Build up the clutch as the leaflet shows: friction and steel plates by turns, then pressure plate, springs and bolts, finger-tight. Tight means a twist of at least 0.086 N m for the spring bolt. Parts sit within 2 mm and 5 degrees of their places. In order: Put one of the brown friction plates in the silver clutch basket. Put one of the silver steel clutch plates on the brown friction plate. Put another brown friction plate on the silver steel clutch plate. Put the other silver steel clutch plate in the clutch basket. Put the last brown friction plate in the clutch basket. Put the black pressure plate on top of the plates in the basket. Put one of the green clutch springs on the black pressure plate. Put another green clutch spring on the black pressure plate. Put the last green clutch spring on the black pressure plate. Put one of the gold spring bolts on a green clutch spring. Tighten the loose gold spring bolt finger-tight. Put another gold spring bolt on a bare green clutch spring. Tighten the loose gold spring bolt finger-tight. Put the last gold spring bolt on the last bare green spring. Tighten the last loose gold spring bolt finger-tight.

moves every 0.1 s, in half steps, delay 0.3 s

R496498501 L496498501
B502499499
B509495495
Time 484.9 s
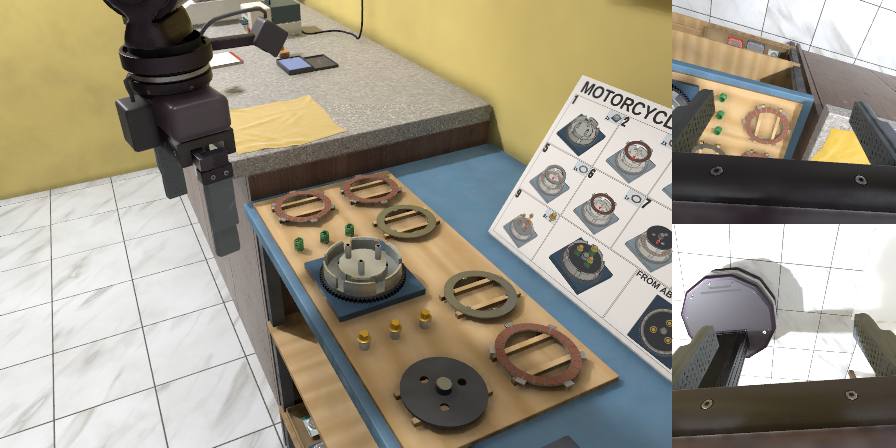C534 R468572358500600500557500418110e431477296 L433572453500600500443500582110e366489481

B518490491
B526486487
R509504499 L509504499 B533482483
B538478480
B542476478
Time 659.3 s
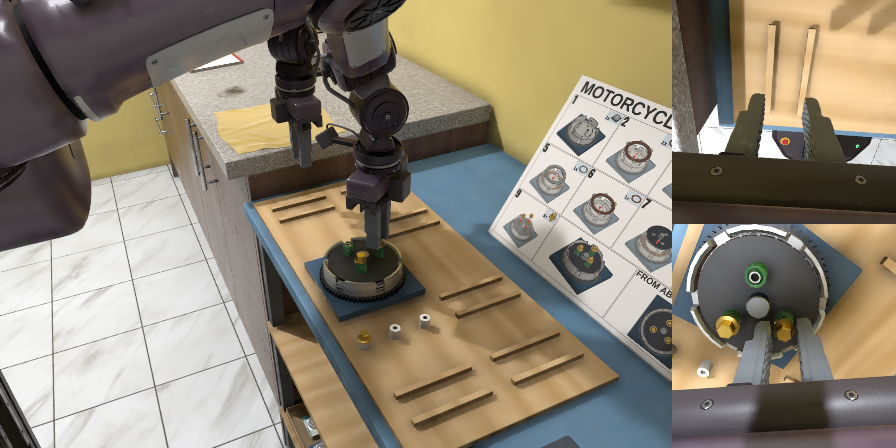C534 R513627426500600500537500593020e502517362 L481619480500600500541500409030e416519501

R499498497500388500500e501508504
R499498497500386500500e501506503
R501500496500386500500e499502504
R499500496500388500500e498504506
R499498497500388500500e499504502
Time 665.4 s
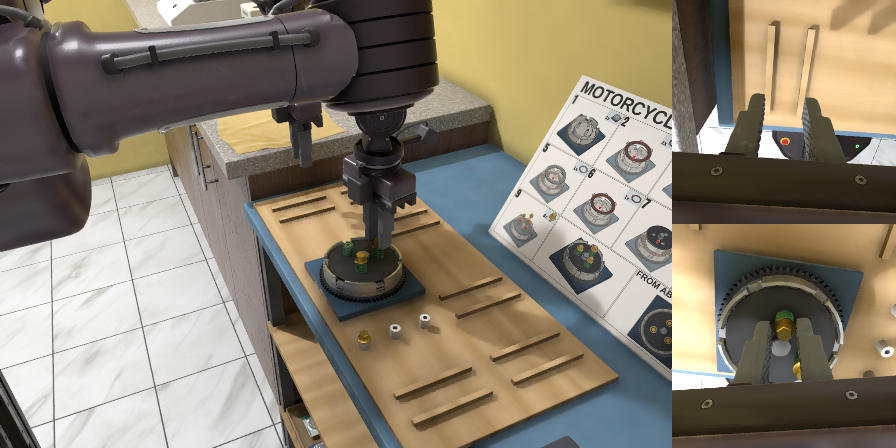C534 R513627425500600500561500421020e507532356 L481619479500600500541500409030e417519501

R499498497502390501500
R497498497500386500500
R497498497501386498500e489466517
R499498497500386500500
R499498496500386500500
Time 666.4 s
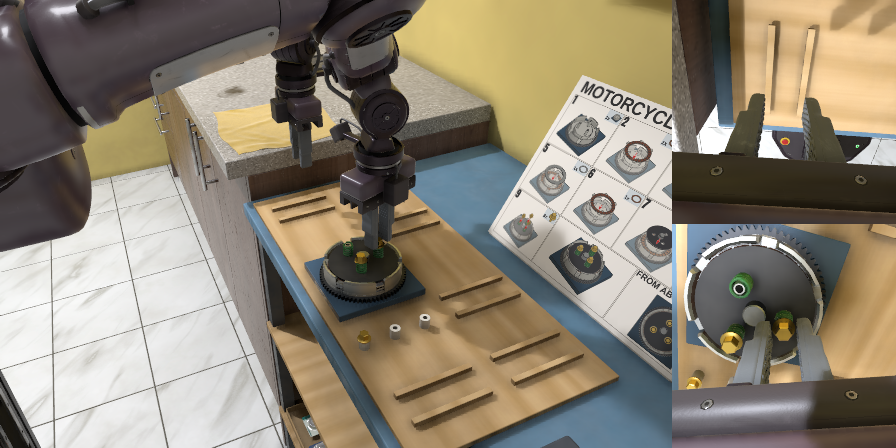C534 R513627426500600500565500576020e503520361 L481619479500600500541500409030e417519501

R499500497500388500500e501508503
R499500497500388500500e498502506
R497500497500386500500e498502506
R499498497500386500500e499504502
R499498497500386500500e502510501
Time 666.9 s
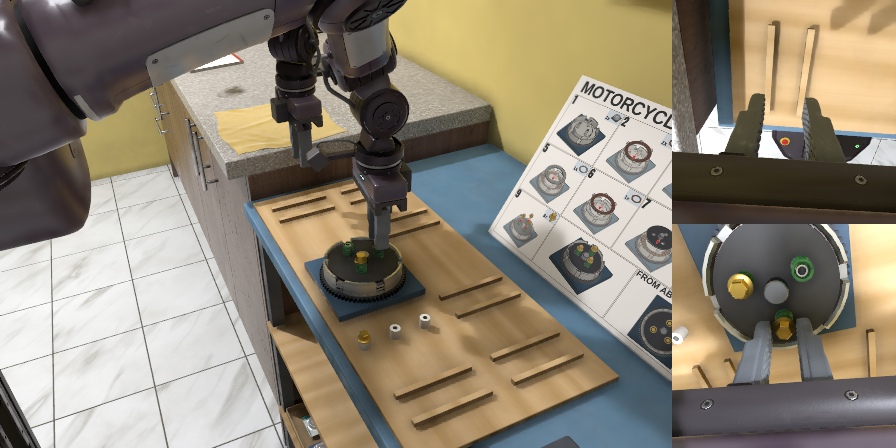C534 R513627425500600500463500593020e502517362 L481619479500600500541500409030e417518501

R499498497500386500500e499502504
R499498497500388500500e496496505
R499498497500388500500e499502504
R499498497500386500500e499502502
R499498497500386500500e499502502
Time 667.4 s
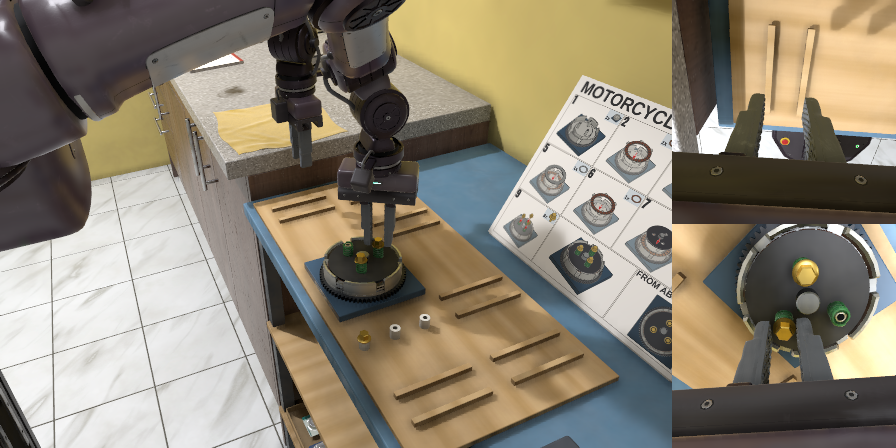C534 R513627425500600500400500510020e502517362 L481619479500600500541500409030e417518501

R499498497500388500500e501508503
R499498497500394500500e499502504
R499500497500434500500
R499498497500478500500
R499498497
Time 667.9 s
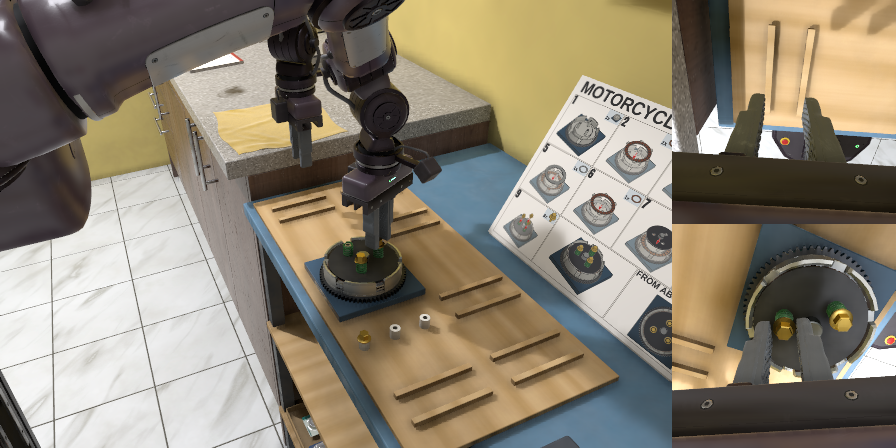C534 R513627426500600500444500417020e502517362 L481619479500600500541500409030e417518501

hold
hold
hold
R499498497500500500480
hold
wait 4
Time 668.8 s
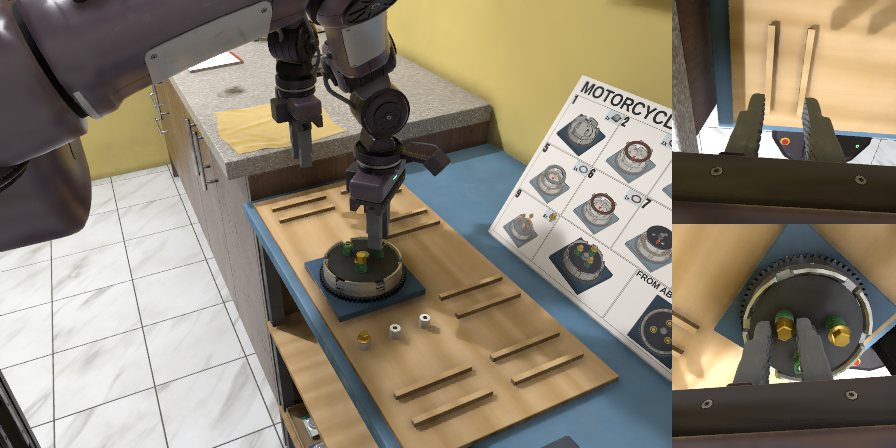C534 R513627426500600500461500408020e502516363 L481619479500600500541500409030e417519501

R499498497503526499500
R499500497503574499500
R499500497500606500500
R499498497500616500500
R499498497502618501500
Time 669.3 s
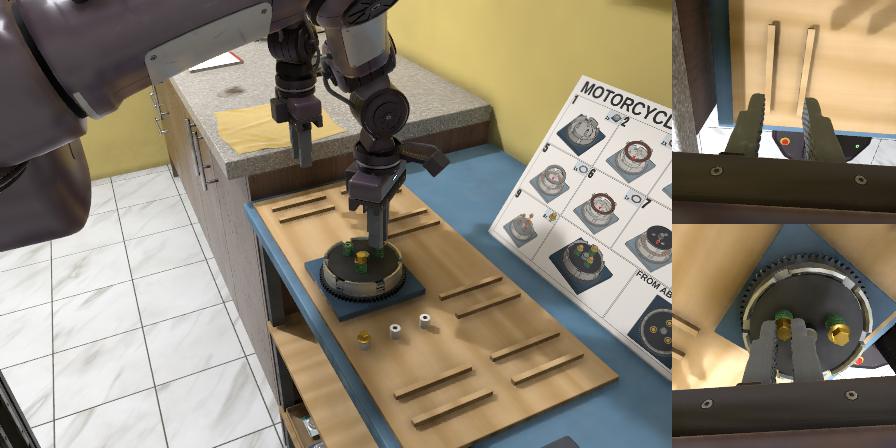C534 R513627425500600500459500409011e502516362 L481619479500600500541500409030e417519501

R499498497502618501500
R499498497502616501500
R499498497502616501500
R499498497500616500500e503524499
R499498497500616500500e501512503
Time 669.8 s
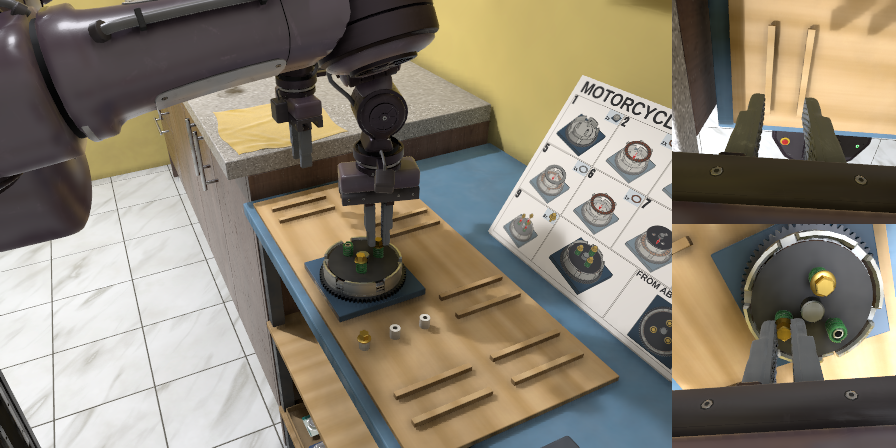C534 R513627425500600500400500498011e506526358 L481619479500600499541500409030e417519501

R499498497500616500500e498504506
R499498497500618500500e498502506
R499498497502618501500e499498502
R499498497502616501500e498496506 Le505500498
R499498497500616500500e498502506
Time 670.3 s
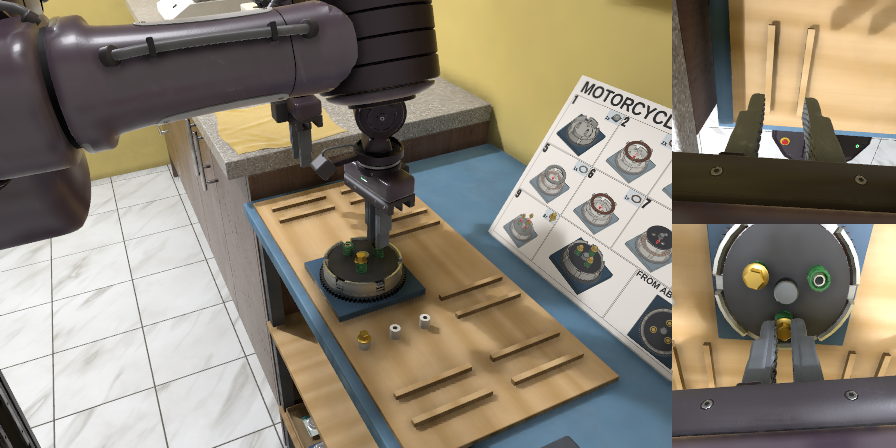C534 R513627425500600500455500589011e507531356 L481619479500600500541500409030e417518501

R499498497500616500500e499508504
R499498497500616500500e498502506
R499498497500618500500e498504506
R499498497500618500500e498504506
R499498497502616501500e498498506 Le508500496
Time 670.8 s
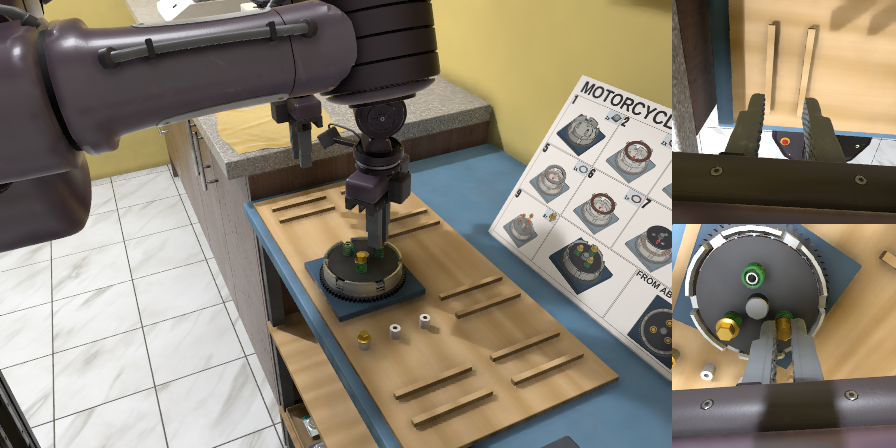C534 R513627425500600500561500579011e507531356 L481619479500600500541500409030e417519501

R499498497502606501500e499498502
R499498497500588500500
R499498497500576500500e498502506
R499498497502570501500
R499498497502570501500
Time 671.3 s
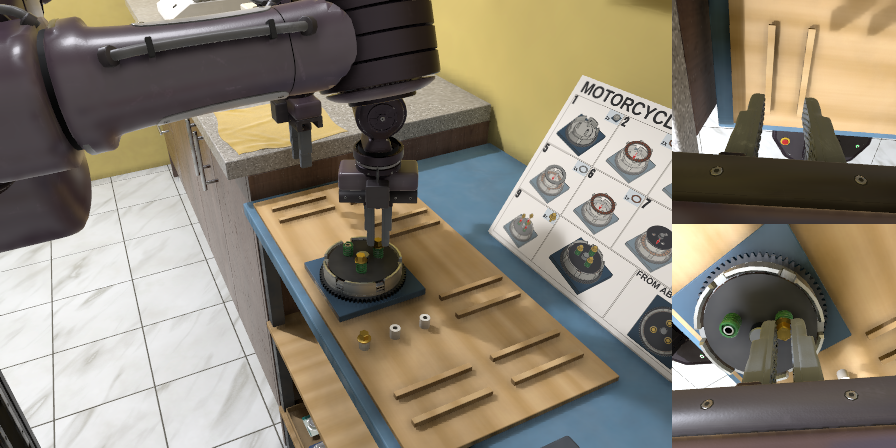C534 R513627425500600500600500492011e507531356 L481619479500600500541500409030e417518501

R499498497500570500500e501518503
R499498497500554500500
R499498497500528500500
hold
hold
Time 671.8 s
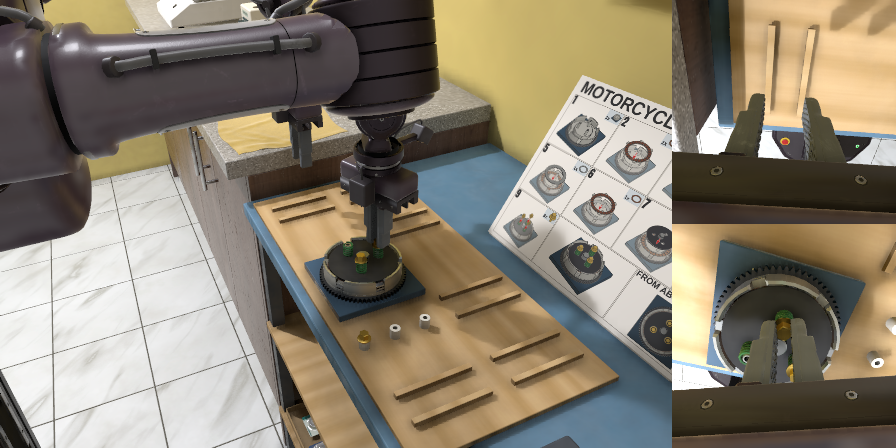C534 R513627425500600500571500429011e507533356 L481619479500600500541500409030e417518501

R499498497500502500513
hold
hold
hold
hold
hold
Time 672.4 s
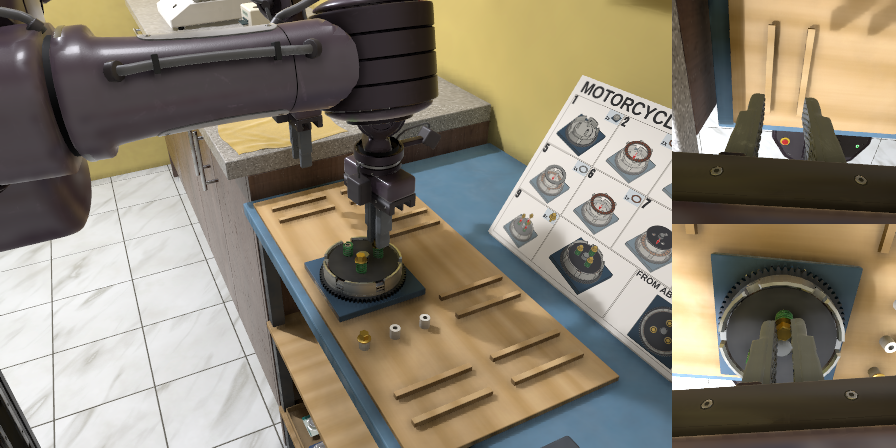C534 R513627425500600500556500417011e507534356 L481619479500600500541500409030e417518501

hold
R497484490e501482498
R496472482503494499500e502464488
R493474468503474499500e508464473
R491484454500448500500e507472469 Le506504500
R490492445499420502500
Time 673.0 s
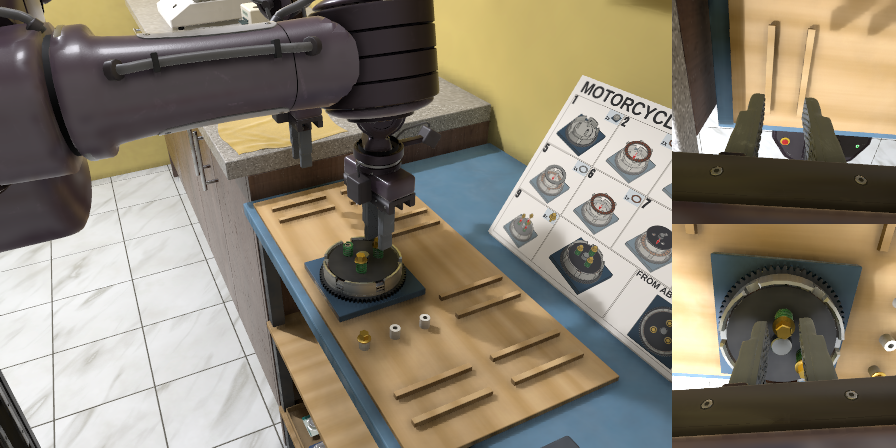C534 R513627425500600500556500417024e507532355 L481619479500600500541500409030e417518501

R487498436497400501500
R486496433500392500500
R485500431500392500500
R487504436500392500500
R489508443500390500500
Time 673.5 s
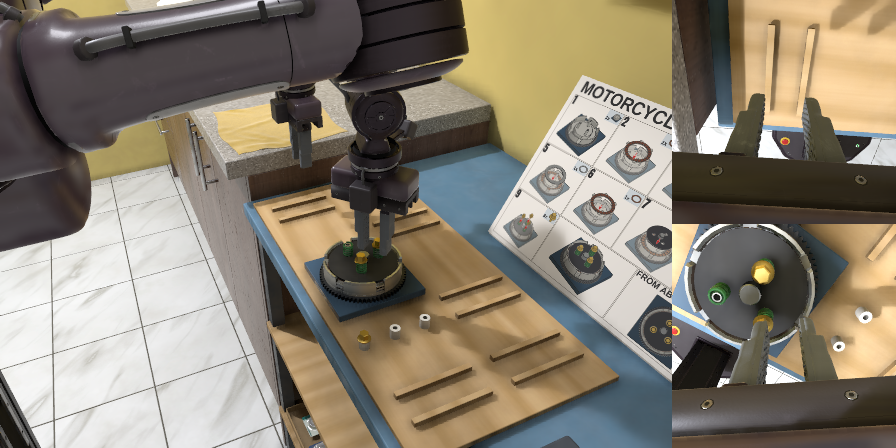C534 R511622413500600500593500462024e509524344 L481619479500600499541500409030e417519501

R489516447500390500500e497480473
R492524452500390500500e496482482
R493530459501390498500
R493532468501390498500e503516486
R494528475500392500500e505520487
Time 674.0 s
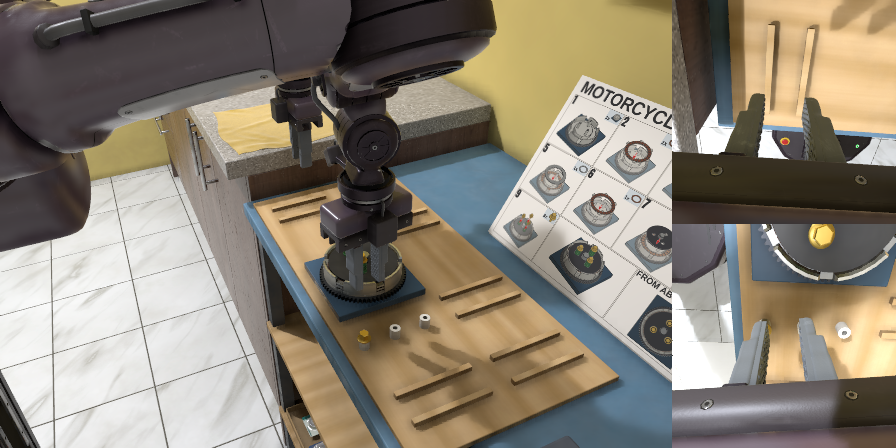C534 R507624396500600500579500562024e509517332 L481619479500600500541500409030e417519501

R495526479500394500500e505524487
R497518486501412498500e503522497
R495512490501436498500e502516494
R498506495500466500500e501508496
hold
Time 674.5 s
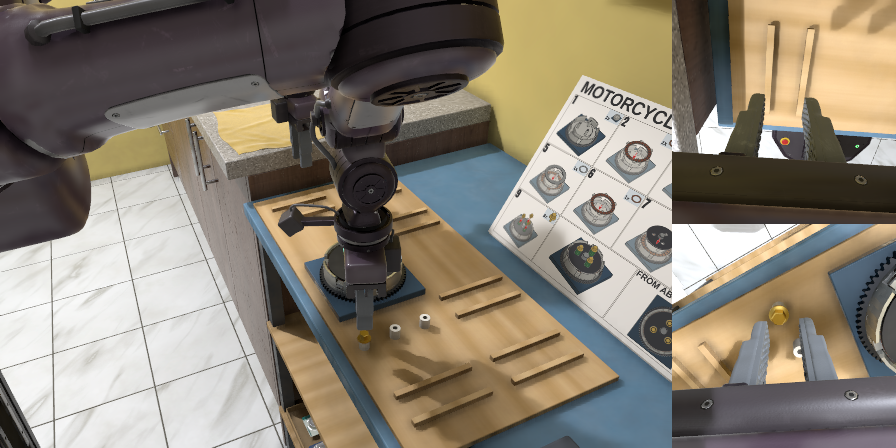C534 R506633388500600500487499599024e510520327 L481619479500600500541500409030e416519501

hold
hold
R498506499e502514505
R500514500500502500500e504524501
R501516498e503526503
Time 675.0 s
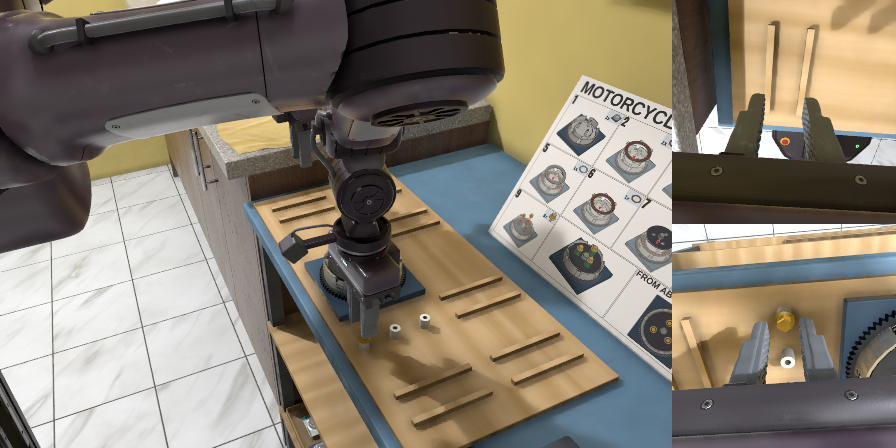C534 R506635387500600500458499591024e510522326 L481619479500600500541500409030e416519501

R501514498e502524501
R498510499
R498506499
R498502499
hold
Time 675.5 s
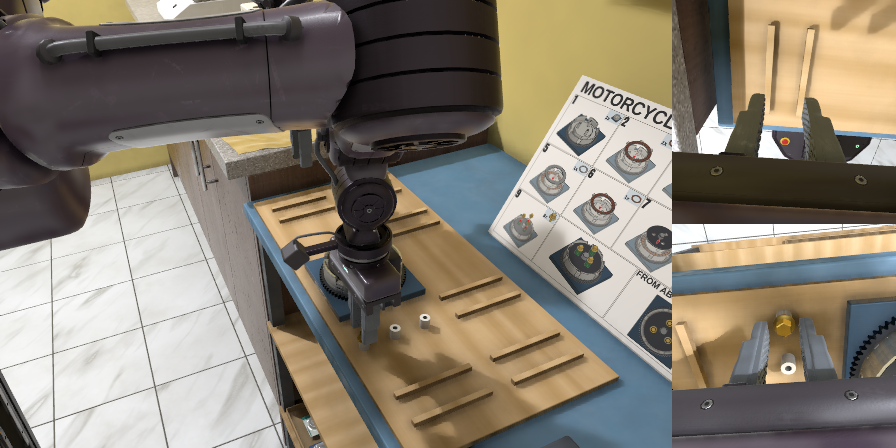C534 R506638387500600500459500591024e511526326 L481619479500600500541500409030e417519501

hold
hold
R499498497501500498476
hold
hold
hold
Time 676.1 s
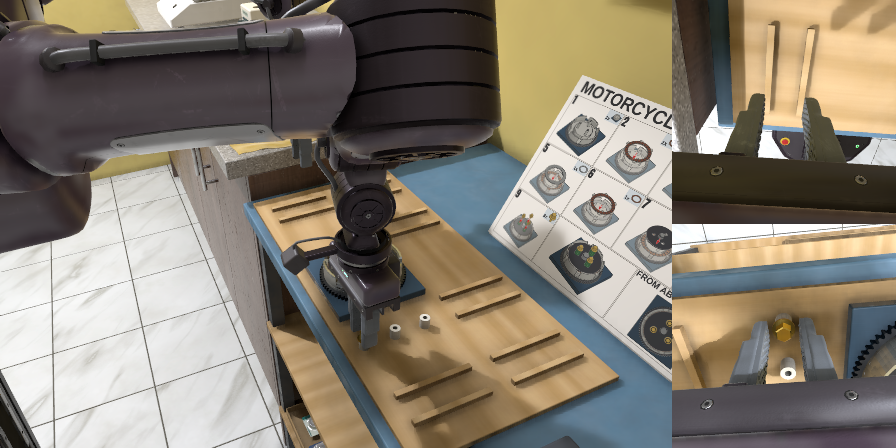C534 R506639387500600500459500591024e511527326 L481619479500600500541500409030e416519501

hold
hold
R500494500
R500488500
R498476499
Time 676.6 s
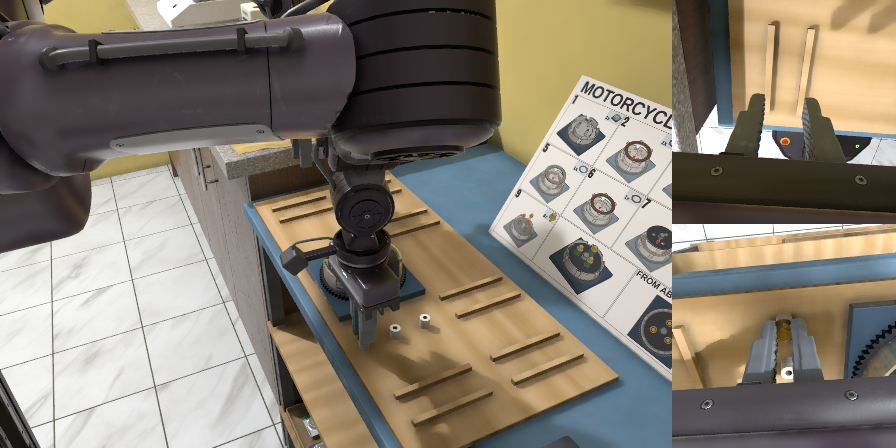C534 R506639387500600501459500591011e511527326 L481619479500600500541500409030e416519501

R498462499
R498450499500482500500
R497440501498450499500
R496440511498422499500
R495450526500402500500e492454529
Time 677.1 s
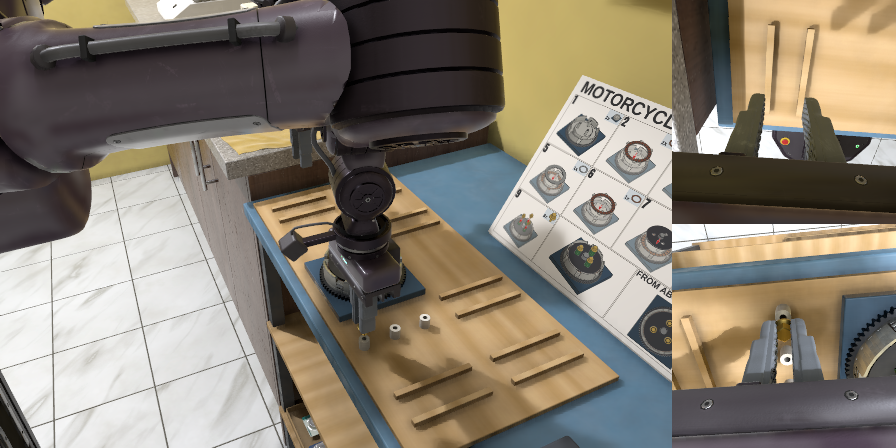C534 R506633387500600501457500590011e510524324 L481619479500600500541500409030e416519501

R494466540500392500500e491458548
R492480557500388500500
R488490568498388499500
R488494581500388500500
R489498585500388500500
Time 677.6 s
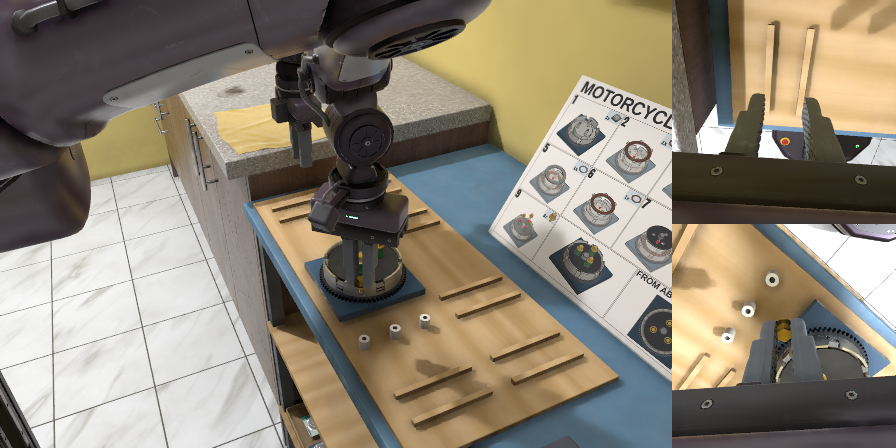C534 R505620395500600500404500527011e508512329 L481619479500600500541500409030e417519501

R488500581500388500500e471482594
R490498571500388500500
R492498559503388499500
R494498540502400501500
R497498526500418500500
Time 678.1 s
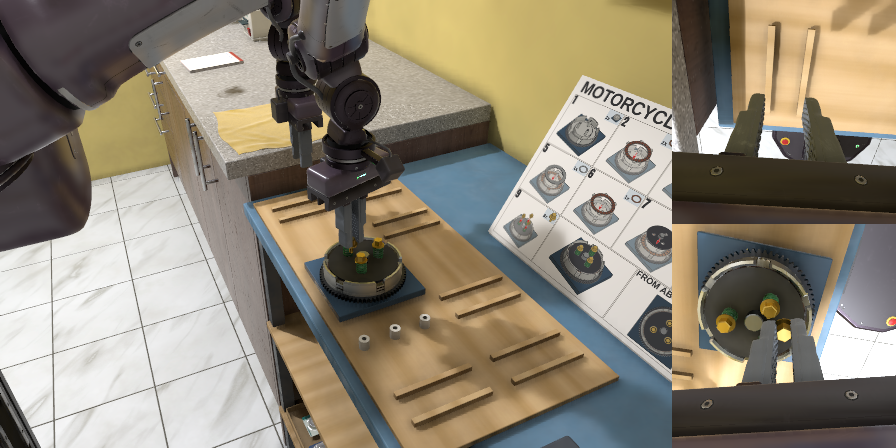C534 R502619417500600499431500428011e503507353 L481619480500600500541500409030e417519501

R497498514500446500500
R499498504
R498498499502496501500
hold
hold
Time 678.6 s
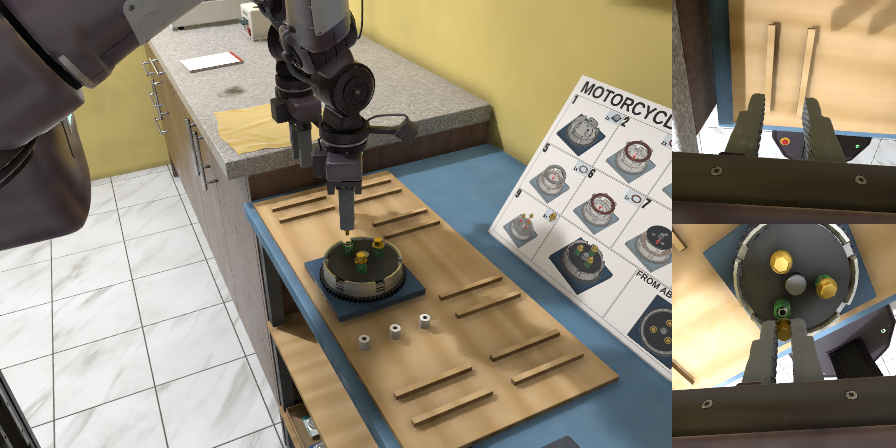C534 R501619427500600500498500400011e495503365 L481619479500600500541500409030e417519501

hold
R501508498
R501516498
R501516496
R499514496
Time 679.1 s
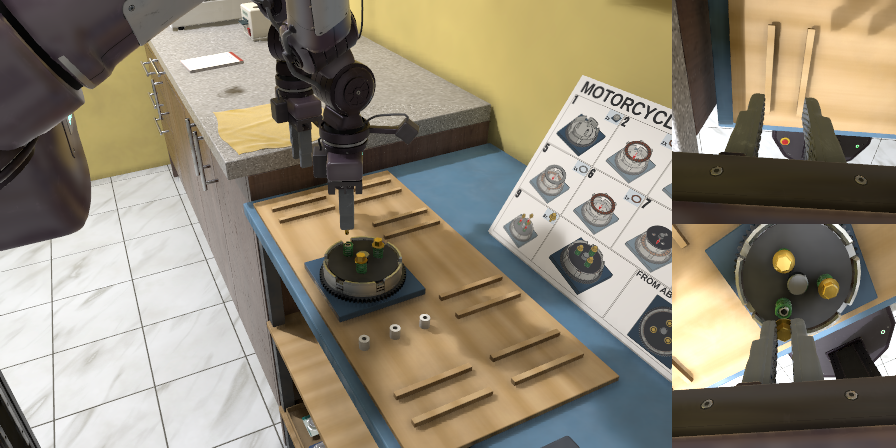C534 R501619427500600500498500400011e495503365 L481619479500600500541500409030e417519501

R499510497
R499506497
R499504497
R499506497
R499506497
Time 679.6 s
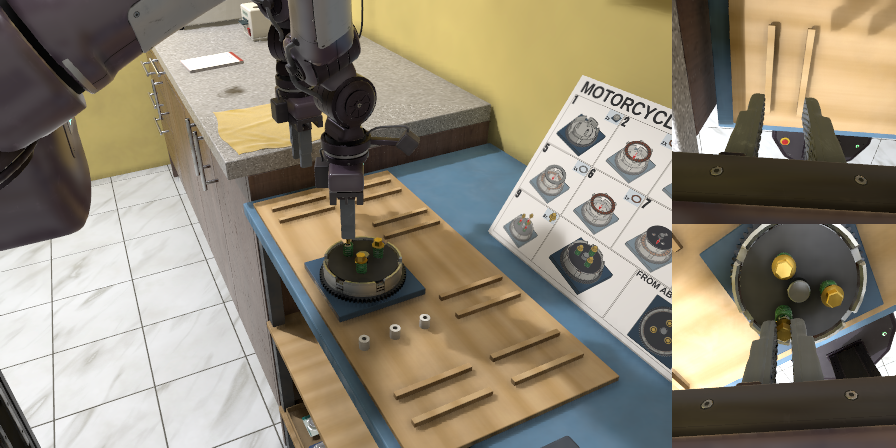C534 R501624427500600500498500400011e496506366 L481619479500600500541500409030e417519501

R499508497
R499508497
R499508497
hold
R499502497501500498500
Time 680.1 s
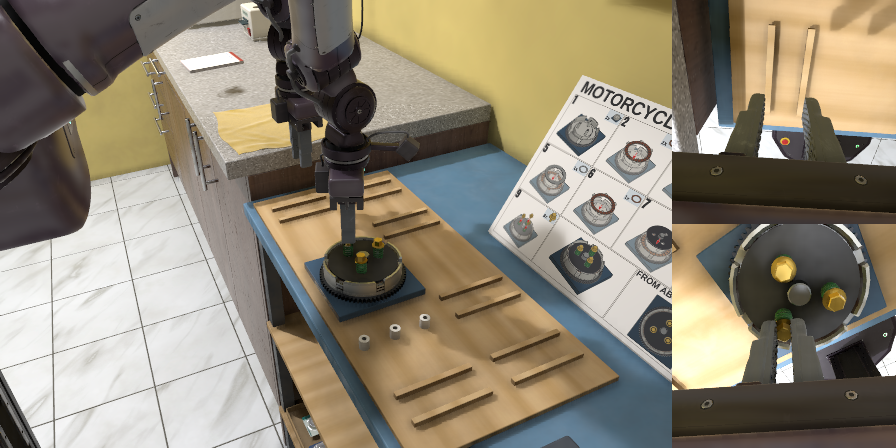C534 R501626427500600500498500400011e496507367 L481619479500600500541500409030e417519501

hold
hold
R499502497500546500500
R499502497500594500500e526544482
R499502497500612500500
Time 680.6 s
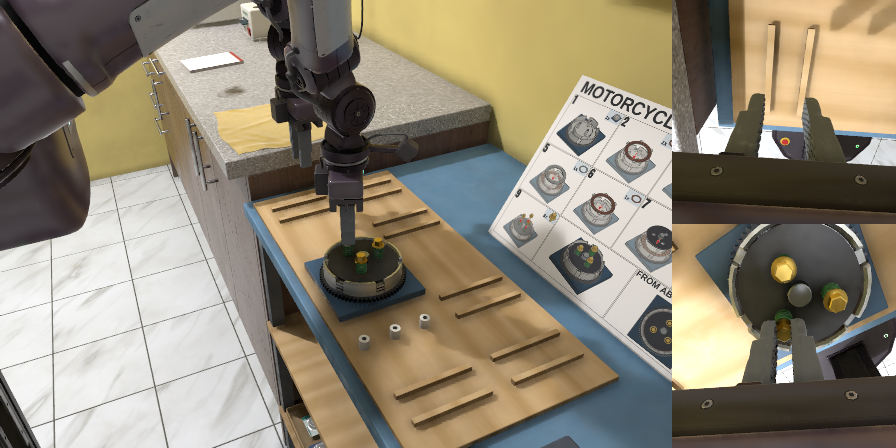C534 R501626427500600500498500400011e496508367 L481619479500600500541500409030e417519501

R499502497502614501500
R499502497503614499500
R499502497500614500500
R498502499502614501500
R498502499503614499500
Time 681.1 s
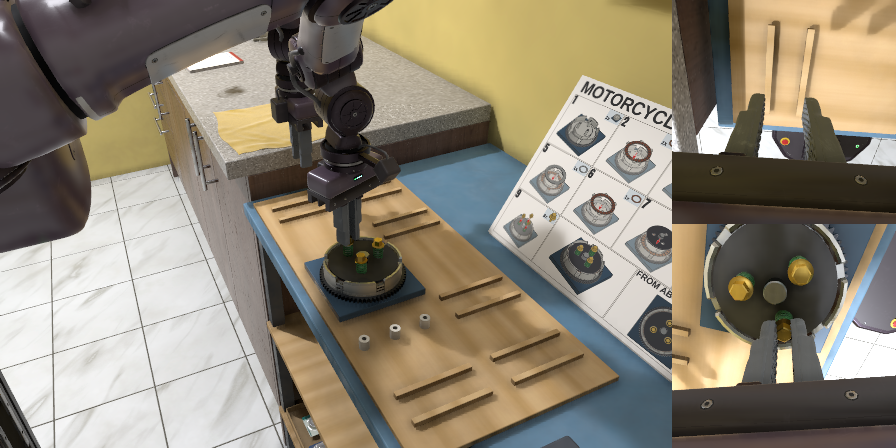C534 R501626426500600500421500438011e501516363 L481619479500600500541500409030e417519501

R498502499502614501500e506526496
R498502499502614501500
R498502499503614499500
R498502499502614501500
R498502499502614501500e499514502
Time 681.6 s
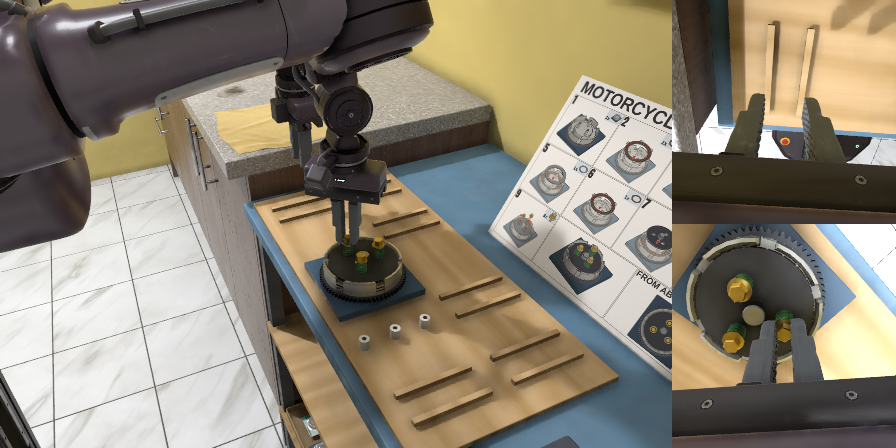C534 R501626426500600500409500540011e505524360 L481619479500600500541500409030e416519501

R498502499502614501500e499500504
R498502499502614501500e497500503
R500502500502612501500e499508504 Le503504497
R500502500500612500500e498508506
R500502500502614501500e499504504
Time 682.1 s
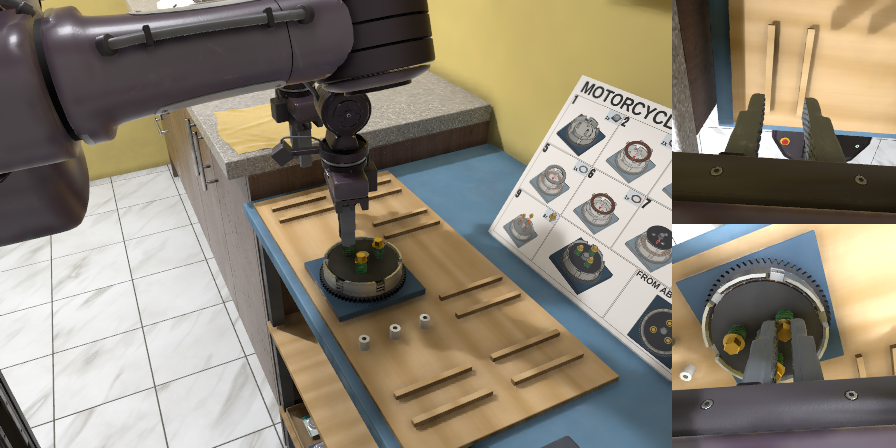C534 R501626426500600500482500598011e506529358 L481619479500600500541500409030e417518501

R500502500502612501500e499504502
R500502500500612500500e498504506
R500502500502614501500e500506500
R500502500503612499500e499498502
R500502500503612499500e499504502
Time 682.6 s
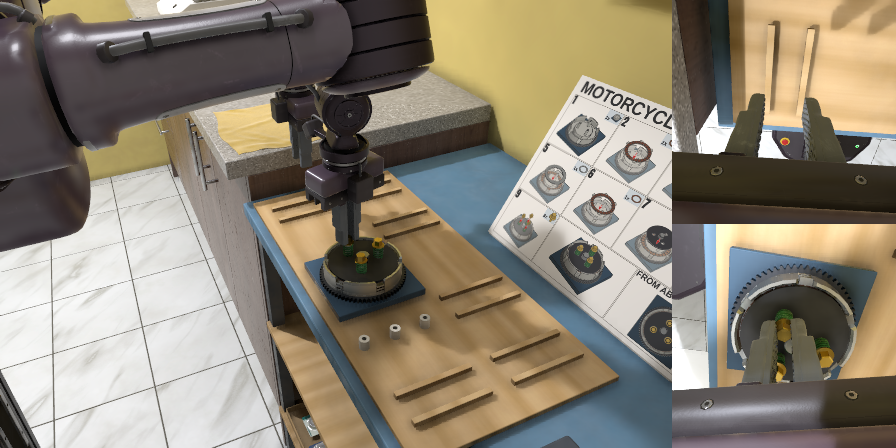C534 R501626427500600500585500553011e506529358 L481619479500600500541500409030e417519501

R501502498502612501500e500504500
R501502498502614501500
R501502498502604501500e501524496 Le505500498
R501502498502564501500
R498502499500522500500
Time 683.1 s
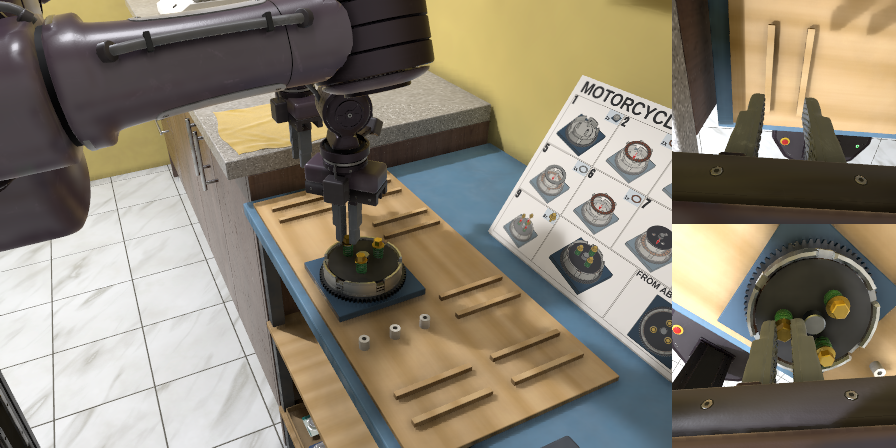C534 R501627427500600500587500450011e506529358 L481619479500600500541500409030e417518501

hold
hold
R498502499502500501510
R498502499502500501509
hold
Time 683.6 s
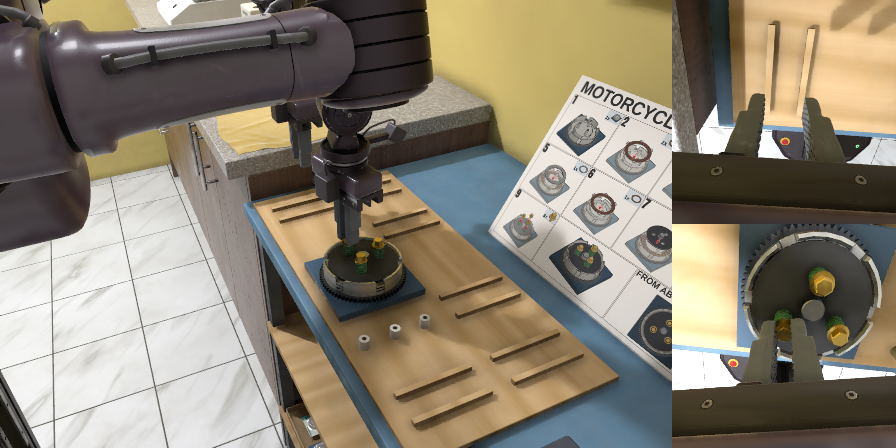C534 R501627427500600499560499420011e506532358 L481619479500600500541500409030e417518501

hold
R499498497501490498500
R499496496501450498500
R499496496500408500500
R499498497500390500500e493470512
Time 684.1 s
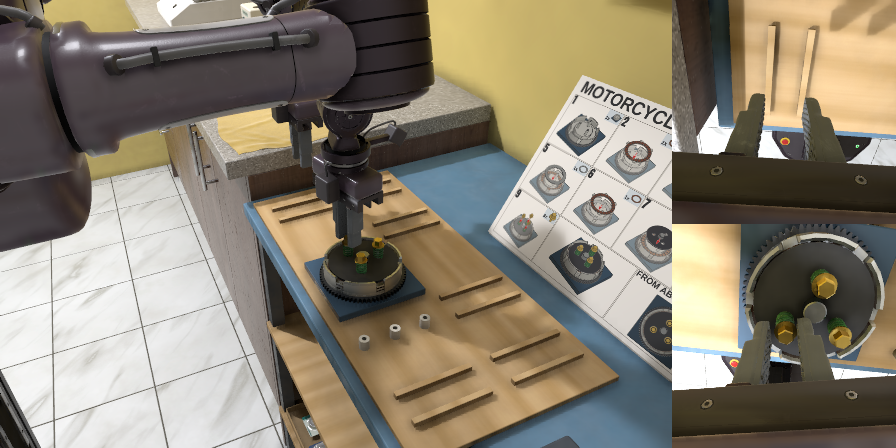C534 R501627427500600500561500421020e506533358 L481619480500600499541500409030e417518501

R499498497500386500500
R499498497498386499500
R499498497500386500500e491470514
R497498497500388500500
R499498496500388500500e486466516
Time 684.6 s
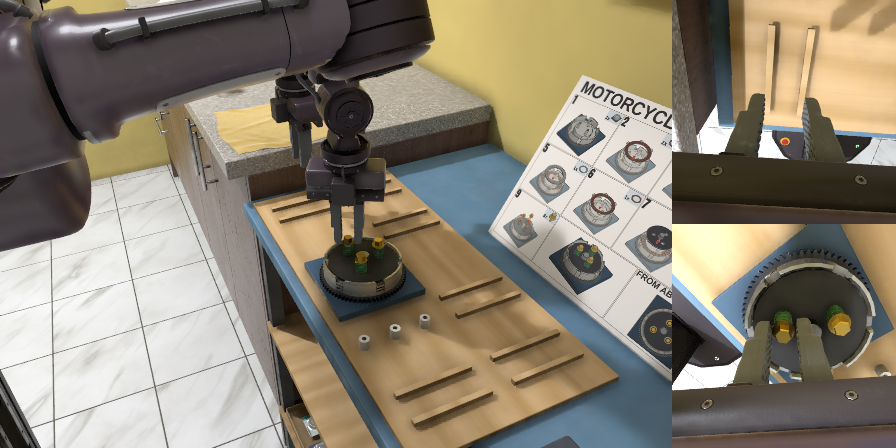C534 R501627427500600500600500499020e505526359 L481619479500600500541500409030e417518501

R499500496500386500500
R499498497500386500500
R499498497500388500500e479466522
R499498497501388498500e486478514
R499498497501386498500e499500504
